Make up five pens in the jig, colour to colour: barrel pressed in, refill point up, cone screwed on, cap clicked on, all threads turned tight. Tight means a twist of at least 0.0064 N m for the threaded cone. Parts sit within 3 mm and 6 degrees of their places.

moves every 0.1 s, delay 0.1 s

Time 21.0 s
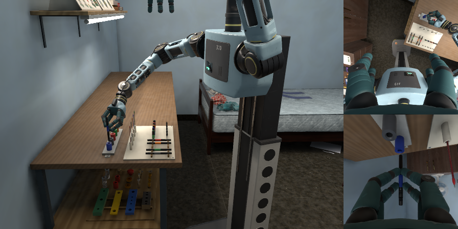C520 R431621545476558422596500471000t519494631i519507631m481511631r481489632e493549631 L492494500500600500468500595112t519566631i519434631m481434631r481566631e552468462

R500505502
R501507501500499501500
R501510500
R501513499
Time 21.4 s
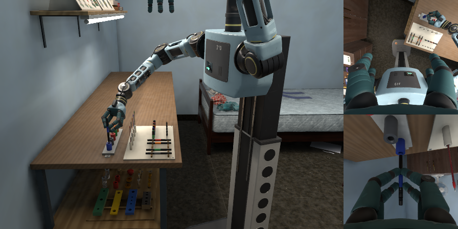C520 R430623545476558422596500471000t519494631i519507631m481511631r481489632e493551631 L492494500500600500468500595112t519566631i519434631m481434631r481566631e552468462

R501513499
R501512499
R501509500
R501506500
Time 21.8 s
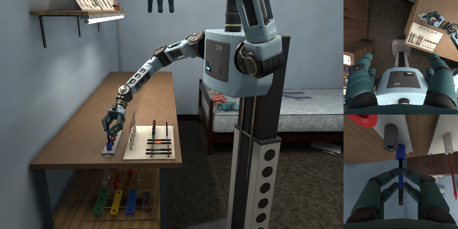C520 R430627545476558422596501472000t519494631i519507631m481511631r481489632e492553629 L492494500500600500468500595112t519566631i519434631m481434631r481566631e552468462

R501504500
hold
hold
hold
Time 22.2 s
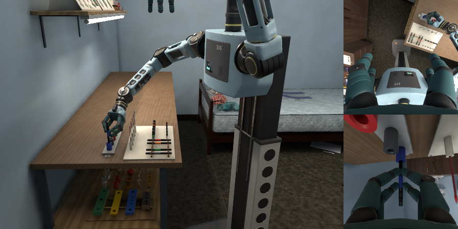C520 R430628545476557422596501471000t519494631i519507631m481511631r481489632e493554629 L492494500500600500468500595112t519566631i519434631m481434631r481566631e552468462

hold
Rt500501499i500498499m500494498r500506498
R501500498501500500500t500497500i500502500m500498499r500502499
R502500496507500498500t500493500i500507500m500503499r500497499
R502500494516500495500t500492501i500508501m500504500r500496500
R501499492527500491500m500504500r500496500e468460479
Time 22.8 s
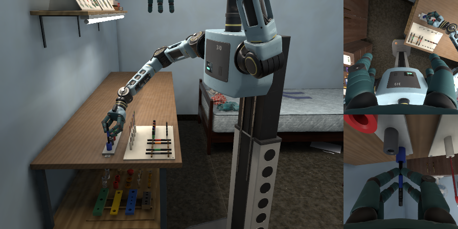C520 R430628545477560423596501471005t519489631i519510631m481512631r481487631e491552628 L492494500500600500468500595112t519566631i519434631m481434631r481566631e552468462

R499499492536500488500e461452467
R497498495542501488500i500502500r500499500e457453453
R495499497545501488500
R494499498544502489500
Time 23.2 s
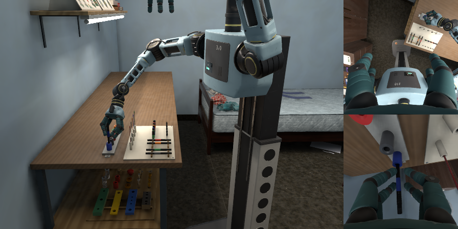C520 R431629542487584448596498473014t519485631i519515631m481515631r481485632e479539617 L492494500500600500468500595112t519566631i519434631m481434631r481566631e552468462

R494501497541501490500
R496503496536501491500
R498507495530500492500
R500514495520500494500
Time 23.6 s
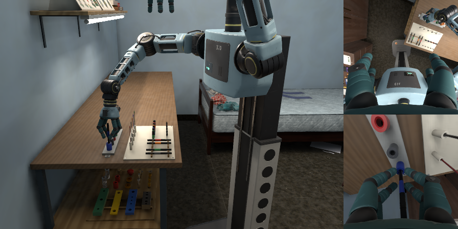C520 R429631542496599486596500471014t519485631i519515631m481515631r481485632e471534598 L492494500500600500468500595112t519566631i519434631m481434631r481566631e552468462

R502522496512500497500e496522471
R503527498e499523482
R502527499e501523488
R502521500
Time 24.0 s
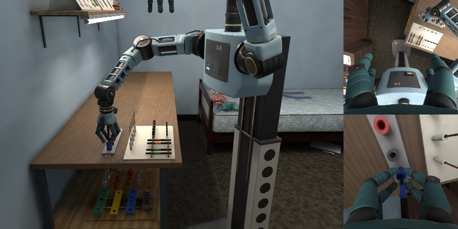C520 R429637542500600500596500471014t519485631i519515631m481515631r481485632e470540591 L492494500500600500468500595112t519566631i519434631m481434631r481566631e553468462

R502514500500500500500
hold
hold
R505506499
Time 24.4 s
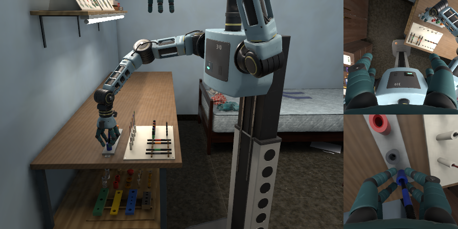C520 R428640542502600499596498471014t519485631i519515631m481515631r481485632e470542590 L492494500500600500468500595112t519566631i519434631m481434631r481566631e552468462

R505504499
hold
hold
hold
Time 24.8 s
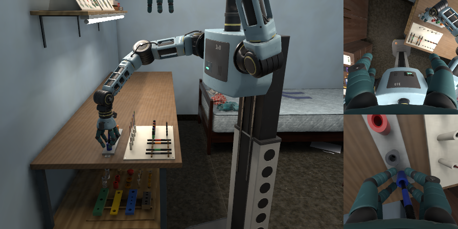C520 R428641542502600499596497471014t519485631i519515631m481515631r481485632e470543590 L492494500500600500468500595112t519566631i519434631m481434631r481566631e553468462

hold
R505501498
R505502498
R505503498
R505503498
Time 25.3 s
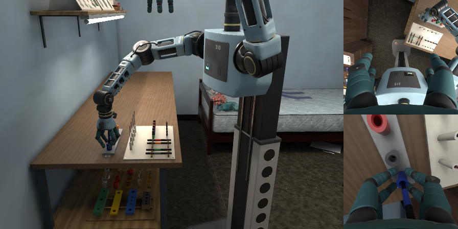C520 R428641542503600499596497471014t519485631i519515631m481516631r481485632e470543590 L492494500500600500468500595112t519566631i519434631m481434631r481566631e553468462

R505503498
hold
hold
hold
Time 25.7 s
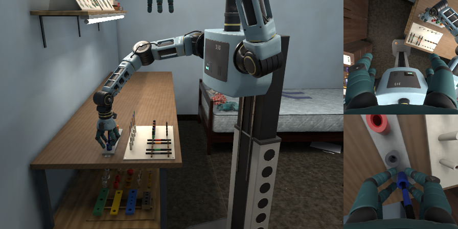C520 R428642542503600499596497471014t519485631i519515631m481516631r481485632e470544590 L492494500500600500468500595112t519566631i519434631m481434631r481566631e553468462

hold
R506487497
R506470497m500499500
R505446497
R505425497
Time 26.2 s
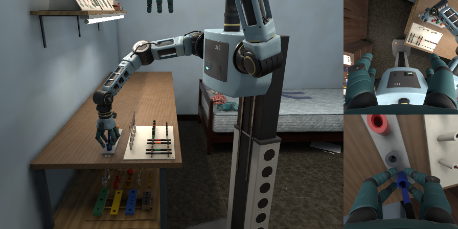C520 R429638542503600499596497471014t519485631i519515631m481516631r481485632e470539592 L491494500501600500468500595112t519566631i519434631m481434631r481566631e553468462

R505416499502501503500
R509416498502505500500
R528432493507515497500e504461506
R550453487511527494500e502468494
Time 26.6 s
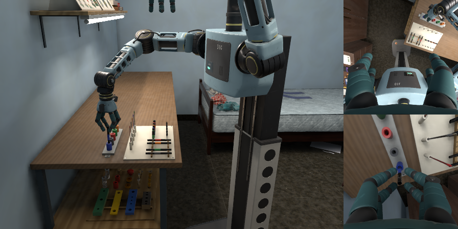C520 R431614541500600501595500468014t519485631i519515631m481515631r481485631e471526598 L493494500500600500468500595112t519566631i519434631m481434631r481566631e552468462

R569474482515537491500e500476484
R578487479516542489500
R580496478516544487500
R579502479514544485500
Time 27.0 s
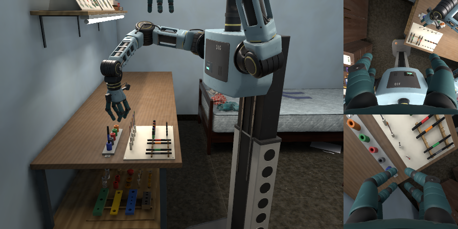C520 R450605536510599513577500437014t519485631i519515631m481515631r481485632e471520593 L492494500500600500468500595112t519566631i519434631m481434631r481566631e553468462

R575510480512544483500
R571519481510543482500
R564533483508541482500
R554546486506538483500
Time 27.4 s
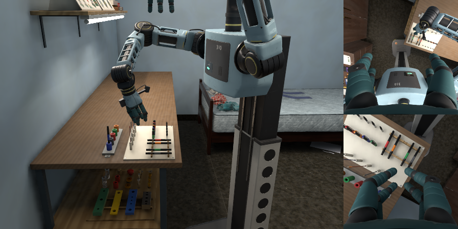C520 R472609531533593515542500409014t519485631i519515631m481515631r481485631e470524588 L492494500500600500468500595112t519566631i519434631m481434631r481566631e552468462

R541558490503531486500
R528564493501525489500
R518561496500518492500
R511552498500513494500
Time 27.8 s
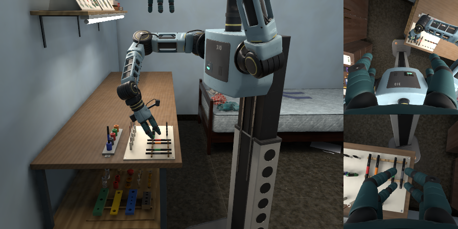C520 R484625527549587506511501401014t519485631i519515631m481515631r481485632e469536586 L492494500500600500468500595112t519566631i519434631m481434631r481566631e552468462

R507535499
hold
hold
hold
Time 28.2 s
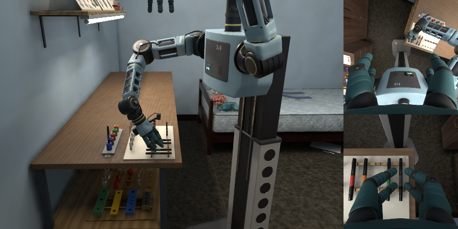C520 R486636527553585502503501400014t519485631i519515631m481515631r481485631e470543585 L492494500500600500468500595112t519566631i519434631m481434631r481566631e553468462

hold
hold
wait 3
R500506500
R500512500
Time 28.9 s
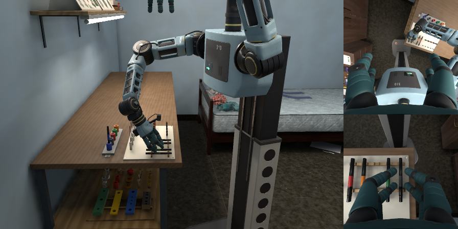C520 R487637527553585502502500400014t519485631i519515631m481515631r481485632e470543585 L492494500500600500468500595112t519566631i519434631m481434631r481566631e552468462

R500515500
R501514500
hold
R501505500
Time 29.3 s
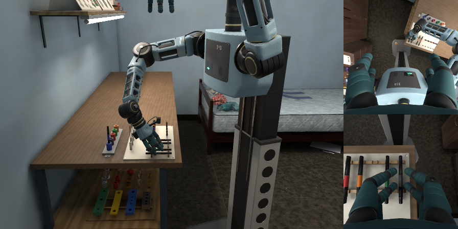C520 R486641527553585502502500400014t519485631i519515631m481515631r481485632e470546583 L492494500500600500468500595112t519566631i519434631m481434631r481566631e552468462

hold
hold
hold
hold
hold
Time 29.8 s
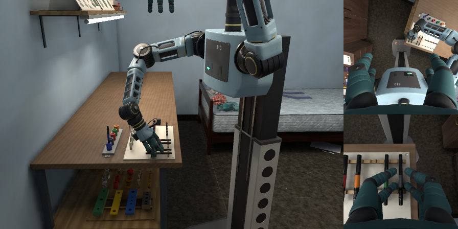C520 R486642527553585502502500400014t519485631i519515631m481515631r481485632e470546583 L492494500500600500468500595112t519566631i519434631m481434631r481566631e552468462

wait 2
Rt500506500i500495500m500494500r500506500
hold
Rt500506500i500495500m500494500r500506500
Rt500506500i500495500m500499500r500501500
Rt500505500i500495500r500501499
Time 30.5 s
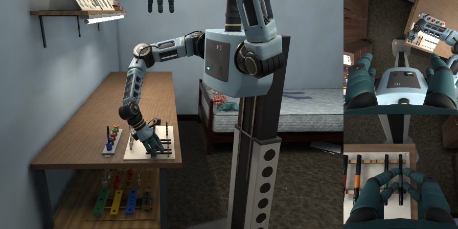C520 R486642527553585502502500400002t519492631i519510631m481512632r481488632e470546583 L492494500500600500468500595112t519566631i519434631m481434631r481566631e552468462

Ri500495500
R501493500t500502499i500498499m500495498r500505498
R501480500t500504497i500494496m500490496r500510496
R500462501499497505500t500503498i500496497m500492497r500508497
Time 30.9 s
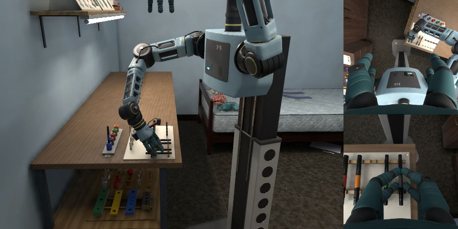C520 R486640527553585502502500400000t519495631i519508631m481511632r481489631e470545584 L492494500500600500468500595112t519566631i519434631m481434631r481566631e552468462

R498444504499491512500i500496498
R495432508498484520500r500507498e499434517
R493425512496477527500e504428519
R490426515494474531500e511428524
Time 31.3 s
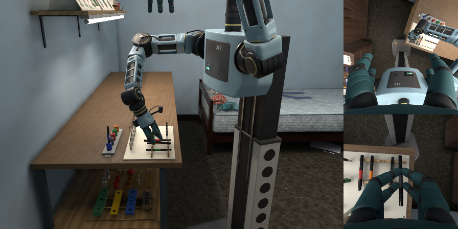C520 R484622529538592505515499401000t519495631i519508631m481511632r481489631e469528589 L492494500500600500468500595112t519566631i519434631m481434631r481566631e552468462

R486430518492471533500
R479438521489471533500
R472448524487470533500e526474561
R463459527484470531500e530505578
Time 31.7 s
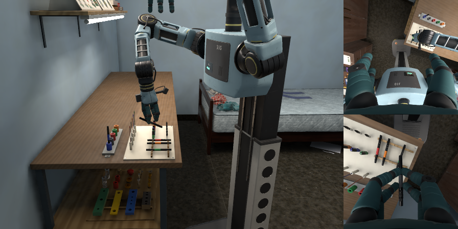C520 R478603534503600500544499410000t519495631i519508631m481511632r481489632e475511602 L492494499500600500468500595112t519566631i519434631m481434631r481566631e552468462

R455470530481470530500e538534588
R446481533479471529500e550551593
R439491536477471528500e561555585
R434500539475471526500e566551570
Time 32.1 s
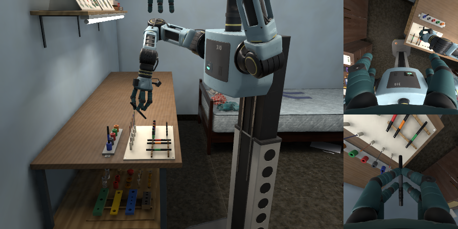C520 R462595542478594475570497429000t519495631i519508631m481511632r481489632e488523629 L492494500500600500468500595112t519566631i519434631m481434631r481566631e552468462

R432506540473471524500
R434514538474473521500
R441522534475477518500
R448529530477481516500t500502499
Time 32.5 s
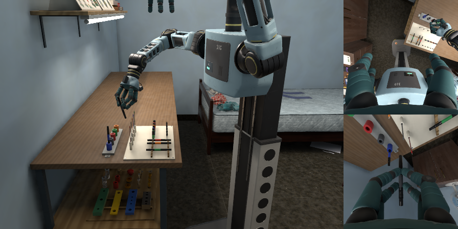C520 R443598552474577442589496454000t519495631i519508631m481511632r481489632e502533641 L492494500500600500468500595112t519566631i519434631m481434631r481566631e552468462

R457540524480486514500e489517493 Le498500501
R466552519484489511500e482525486
R477556512488493508500e479529483
R488553507491496506500e481528483
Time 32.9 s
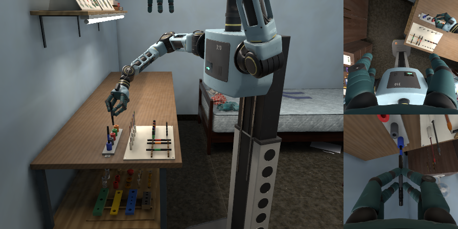C520 R432611558476562425595499469000t519495631i519508631m481511632r481489632e498538638 L492494500500600500468500595112t519566631i519434631m481434631r481566631e552468462

R495539503e487522487
Re494514493
hold
hold
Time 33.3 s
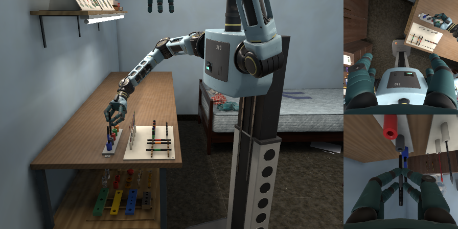C520 R430620558476557422596500471000t519495631i519508631m481511632r481489632e496543635 L492494500500600500468500595112t519566631i519434631m481434631r481566631e552468462

hold
hold
Ri500497498
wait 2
R501502499501499499500i500497499
R500504498
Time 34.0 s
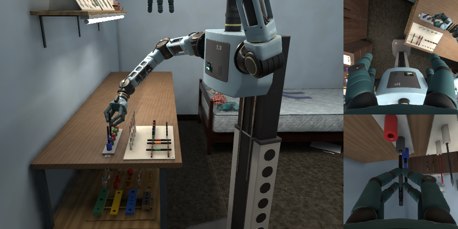C520 R430621558475557422595501470000t519495630i519508630m481511632r481489632e496544635 L492494500500600500468500595112t519566631i519434631m481434631r481566631e552468462

R500506498
R500508498
R500510499
R501512499
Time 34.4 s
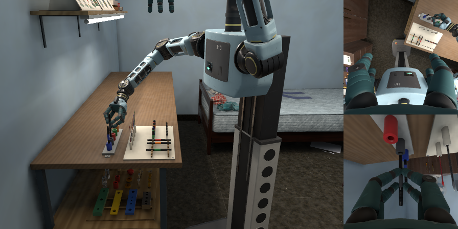C520 R430623558477558422596500471000t519495630i519508630m481511632r481489632e494545634 L492494500500600500468500595112t519566631i519434631m481434631r481566631e552468462

R502513499
R501512499
R502510500
R501507500
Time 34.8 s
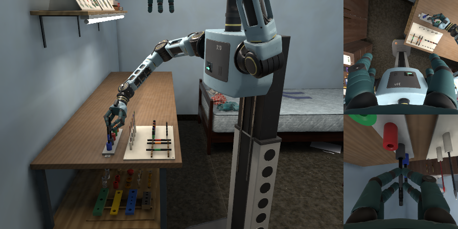C520 R430627558477558422596500471000t519495630i519508630m481511632r481489632e493547633 L492494500500600500468500595112t519566631i519434631m481434631r481566631e552468462

hold
hold
hold
hold
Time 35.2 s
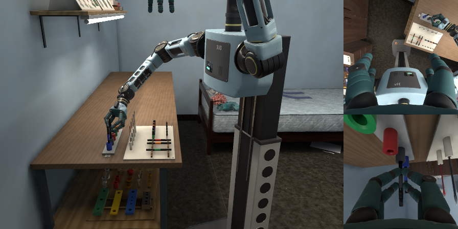C520 R430628558477558422596500471000t519495630i519508630m481511632r481489632e493548632 L492494500500600500468500595112t519566631i519434631m481434631r481566631e552468462

hold
R501500498502500499500t500499500i500499499m500496498r500504498
R501500496507500498500t500493500i500504500m500501499r500499499
R501500495513500496500t500490501i500507501m500504500r500496500
R501500493523500493500m500504500r500495500
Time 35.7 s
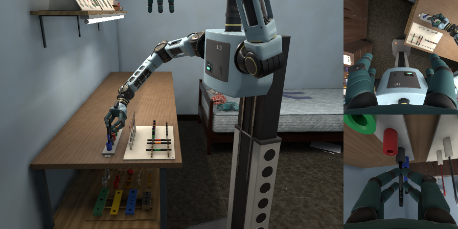C520 R430629558477561424596500471002t519491631i519510630m481512631r481488631e492546632 L492494500500600500468500595112t519566631i519434631m481434631r481566631e552468462

R499499493531500490500
R498498494537500489500r500498500e463454463
R496497497540500489500e463461456
R495498498540501490500e467471452
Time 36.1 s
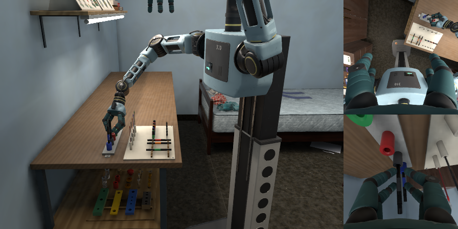C520 R431630555486582445596498472014t519485631i519515631m481515631r481484631e482534623 L492494500500600500468500595112t519566631i519434631m481434631r481566631e552468462

R495499498538501491500e471484452
R496501496535501492500e475494452
R498503495532501492500e479505455
R499508495525500494500e485515462
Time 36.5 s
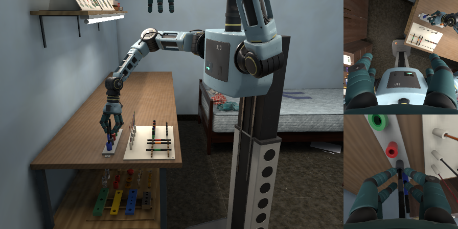C520 R429630555495598480596499471014t519485631i519515631m481516631r481484631e474531609 L492494500500600500468500595112t519566631i519434631m481434631r481566631e552468462

R501514496518500495500e489522470
R501520497511500497500e494524479
R502524498e498525487
R502526499e500524491
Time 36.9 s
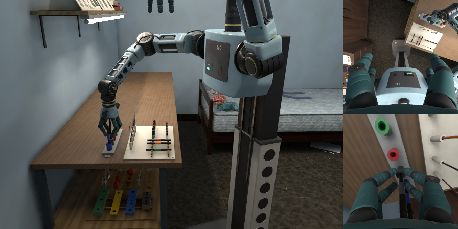C520 R429635555500600499596500471014t519485631i519515631m481516631r481484631e472537602 L492494500500600500468500595112t519566631i519434631m481434631r481566631e552468462

R502525500
R502521500
hold
hold
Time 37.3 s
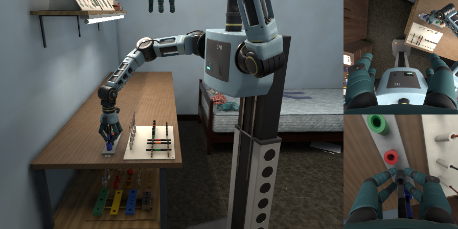C520 R429640554500600500596500471014t519485631i519515631m481516631r481484631e472541600 L493494500500600500468500595112t519566631i519434631m481434631r481566631e552468462

hold
hold
hold
R502496502
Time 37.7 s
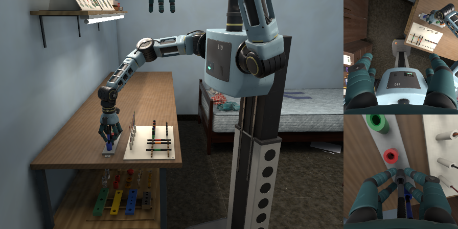C520 R429640554499600500596501471014t519485631i519515631m481516631r481484631e472541600 L493494499500600500468500595112t519566631i519434631m481434631r481566631e552468462

R502480502
R501455502
R502431500
R506415500500502500500
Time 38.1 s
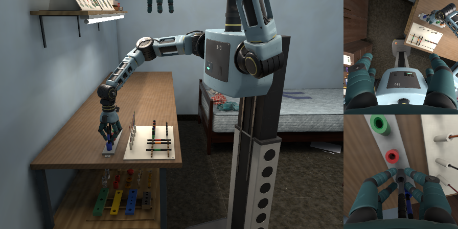C520 R428633555500600500596500471014t519485631i519515631m481516631r481484631e473536604 L491495500501600500468500595112t519566631i519434631m481434631r481566631e552468462

R512413500502505500500e510458522
R531430503507515498500
R550452505512527495500
R567475507515537492500
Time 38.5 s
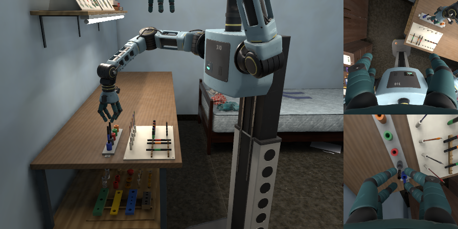C520 R433609555500600503593501463014t519485631i519515631m481516631r481484631e476525611 L492494500500600500468500595112t519566631i519434631m481434631r481566631e552468462

R575488508517542490500
R578497509517544488500
R578502509516545486500e502500504
R574509508514545484500e501504503
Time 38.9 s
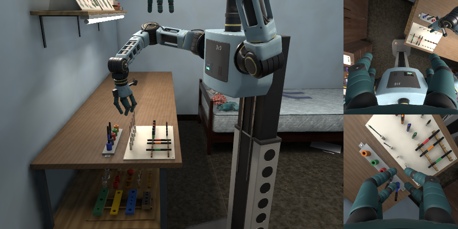C520 R455605558514598516570502428014t519485631i519515631m481516631r481484631e477522613 L492494500500600500468500595112t519566631i519434631m481434631r481566631e552468462

R570518507512544483500
R561533506510541483500e501523507
R553547505508538484500e501534508
R540558503505532486500
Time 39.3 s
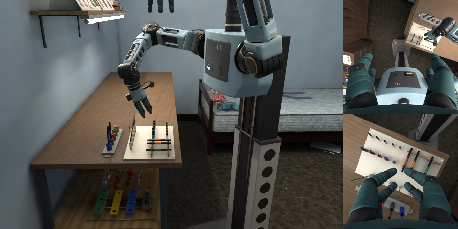C520 R475612560537591517532504405014t519485631i519515631m481516631r481484631e478527615 L492494500500600500468500595112t519566631i519434631m481434631r481566631e552468462

R528564501503525489500
R517560500502518492500
R511551500501513495500
R506534500
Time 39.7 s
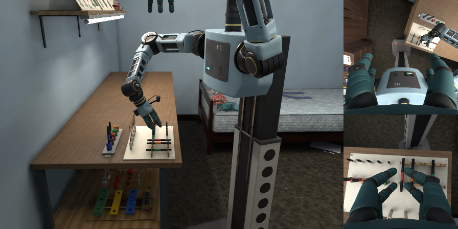C520 R484630561551585509507506400014t519485631i519515631m481516631r481484631e477538613 L492494500500600500468500595112t519566631i519434631m481434631r481566631e552468462

hold
hold
hold
hold
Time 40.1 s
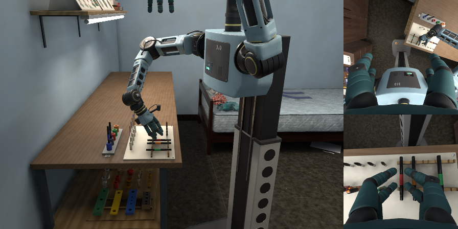C520 R485637561553585506502506400014t519485631i519515631m481516631r481484631e476541612 L492494500500600500468500595112t519566631i519434631m481434631r481566631e552468462

hold
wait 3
R501506499
R501512499
R501515499
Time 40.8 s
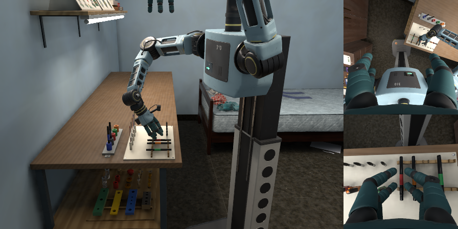C520 R485637561553585506502506400014t519485631i519515631m481516631r481484631e476542612 L492494500500600500468500595112t519566631i519434631m481434631r481566631e552468462

R501513499
R500509499500500500500
hold
hold
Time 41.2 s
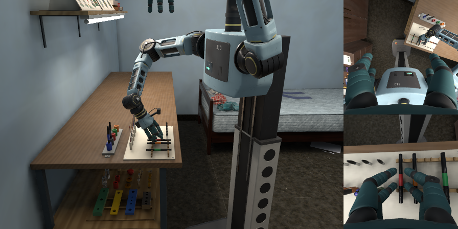C520 R485641561553585506502506400014t519485631i519515631m481516631r481484631e476544610 L492494500500600500468500595112t519566631i519434631m481434631r481566631e552468462

hold
hold
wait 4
Rt500506500i500495500m500494500r500506500
hold
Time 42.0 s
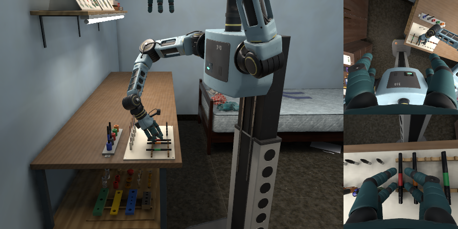C520 R485642561553585506502506400014t519485631i519515631m481515631r481485631e476544610 L492494500500600500468500595112t519566631i519434631m481434631r481566631e552468462

Rt500506500i500494500
R502499500t500506500i500494500m500499500r500501500
Rt500506499i500495499r500501499
Rt500502499i500499499m500497499r500503499
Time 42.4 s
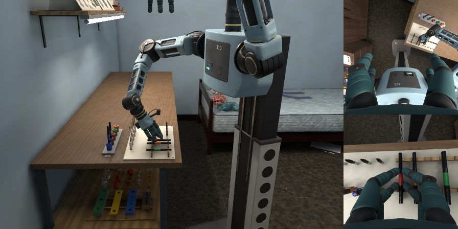C520 R485642561553585506502506400000t519493632i519508631m481512632r481488632e476544610 L492494500500600500468500595112t519566631i519434631m481434631r481566631e552468462

R501492500t500503498i500495498m500492497r500509497
R501480499t500502498i500496498r500508497
R499462500499496504500t500505497i500491496m500489495r500511495
R498445501499490511500t500502499i500496498m500493497r500506497
